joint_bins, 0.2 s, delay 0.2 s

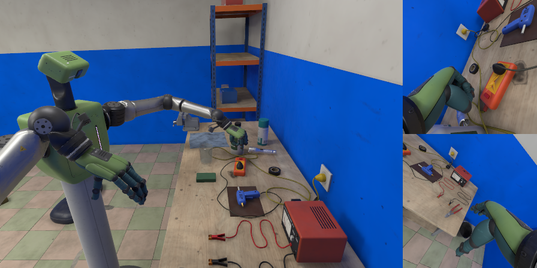R joints 80 47 -43 101 77 -96 17, 554 -230 1232, 0 0 -100, 88 47 0, 96, tips 15 -12 123, 21 106 124, 4 106 125, -13 107 122, -28 104 102. L joints 74 79 -82 83 79 -34 -7, 599 566 1002, 21 20 -96, -96 21 -17, 0, tips 26 -48 82, 16 -54 126, 6 -44 77, -10 -40 69, -24 -38 66. Camera 959 -542 1583, -44 81 -39, 88 46 -4

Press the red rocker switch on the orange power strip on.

128 128 128 128 128 128 128 255 128 128 128 128 128 128 128 128 128 128 128 128 128 128 128 124 128 127 128 126 133 130 0 126 129 127 128 129 128 128 128 128 128 128 128 128 128 127
